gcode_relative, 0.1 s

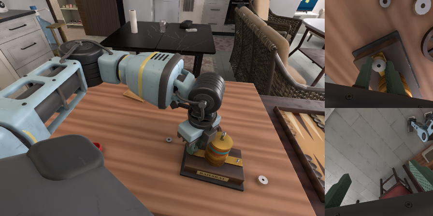R 14 -527 1052, 0 0 -100, 0 100 0, 110. L 462 153 880, 1 0 -100, 97 -26 1, 24. Base. Head 40 42. Camera 188 53 1291, 57 47 -67, 64 -77 0

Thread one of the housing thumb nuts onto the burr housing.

T2 G91 G1 X-0.1 Y0.0 Z0.0 A0.3 B-0.4 C-11.2 S0.2
